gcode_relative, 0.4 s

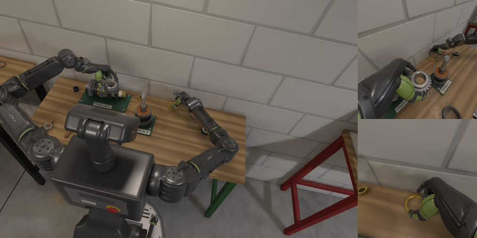R 636 -127 820, 8 51 -85, 99 -11 2, 38, tips 15 10 124, 15 83 125, 6 44 74, -10 40 66, -21 39 60. L 475 172 1024, -20 -47 -86, -92 40 0, 44, tips 14 -7 125, 14 -86 125, 7 -45 63, -11 -43 56, -22 -42 51. Base. Camera -280 -214 1895, 60 3 -80, 20 -97 12

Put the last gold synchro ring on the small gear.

T1 G91 G1 X0.6 Y-0.1 Z0.1 A0.0 B0.2 C0.0 S37.9
T2 G91 G1 X0.7 Y-82.8 Z38.4 A0.2 B-0.4 C-0.6 S29.0
